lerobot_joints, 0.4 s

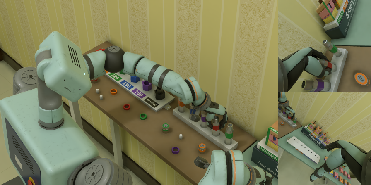R joints 129 134 -83 118 139 -107 47, 317 -472 329, 0 0 -100, 100 0 0, 81, tips 13 -10 103, 18 89 104, 3 90 105. L joints 91 22 -74 76 75 -75 78, 581 -86 64, 0 0 -100, -92 39 0, 16, tips 13 -23 104, 20 -53 106, 5 -51 104. Torso joints 224. Base. Camera -212 -875 1237, 39 63 -67, 82 -57 -5
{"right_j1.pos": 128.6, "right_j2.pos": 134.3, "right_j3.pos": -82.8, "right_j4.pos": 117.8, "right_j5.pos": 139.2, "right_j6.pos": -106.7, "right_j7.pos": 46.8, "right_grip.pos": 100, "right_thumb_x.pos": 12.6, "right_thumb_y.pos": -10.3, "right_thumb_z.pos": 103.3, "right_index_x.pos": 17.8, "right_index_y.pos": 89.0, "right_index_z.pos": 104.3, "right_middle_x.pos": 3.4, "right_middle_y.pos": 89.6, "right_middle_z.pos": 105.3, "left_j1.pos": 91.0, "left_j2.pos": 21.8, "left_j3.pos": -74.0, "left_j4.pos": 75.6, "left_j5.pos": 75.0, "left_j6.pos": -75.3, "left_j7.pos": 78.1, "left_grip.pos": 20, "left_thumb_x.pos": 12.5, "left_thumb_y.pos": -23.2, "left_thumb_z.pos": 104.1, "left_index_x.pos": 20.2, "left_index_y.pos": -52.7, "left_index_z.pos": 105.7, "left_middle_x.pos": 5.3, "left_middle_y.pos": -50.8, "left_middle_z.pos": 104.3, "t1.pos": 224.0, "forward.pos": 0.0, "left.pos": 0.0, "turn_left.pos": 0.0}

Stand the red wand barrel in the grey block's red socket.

{"right_j1.pos": 128.6, "right_j2.pos": 134.4, "right_j3.pos": -82.8, "right_j4.pos": 117.8, "right_j5.pos": 139.2, "right_j6.pos": -106.7, "right_j7.pos": 46.8, "right_grip.pos": 100, "right_thumb_x.pos": 12.6, "right_thumb_y.pos": -10.3, "right_thumb_z.pos": 103.3, "right_index_x.pos": 17.8, "right_index_y.pos": 89.0, "right_index_z.pos": 104.3, "right_middle_x.pos": 3.4, "right_middle_y.pos": 89.6, "right_middle_z.pos": 105.3, "left_j1.pos": 92.6, "left_j2.pos": 22.6, "left_j3.pos": -73.1, "left_j4.pos": 76.5, "left_j5.pos": 77.4, "left_j6.pos": -77.2, "left_j7.pos": 78.3, "left_grip.pos": 2, "left_thumb_x.pos": 13.4, "left_thumb_y.pos": -30.6, "left_thumb_z.pos": 102.3, "left_index_x.pos": 19.5, "left_index_y.pos": -45.5, "left_index_z.pos": 103.5, "left_middle_x.pos": 5.2, "left_middle_y.pos": -49.0, "left_middle_z.pos": 103.6, "t1.pos": 224.0, "forward.pos": 0.1, "left.pos": -0.1, "turn_left.pos": 0.0}
